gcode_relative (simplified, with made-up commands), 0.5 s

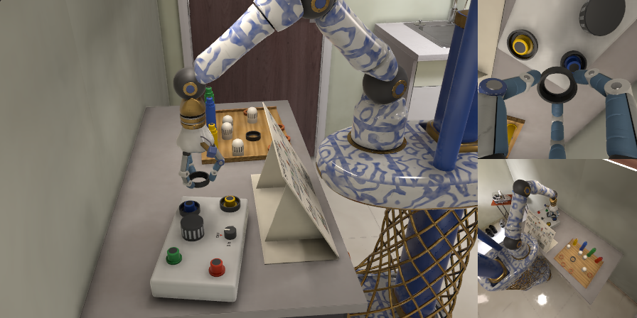R 557 112 953, 0 0 -100, 100 -5 0, 50, tips 0 -33 146, 28 16 146, -29 17 146. Base. Camera 494 1039 1552, -4 -86 -51, -100 6 -3

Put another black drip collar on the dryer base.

G91 G1 X35.4 Y113.1 Z-4.0 A-0.1 B-0.3 C0.7 S35.0
M100 (index) 0.1 -1.6 -0.5
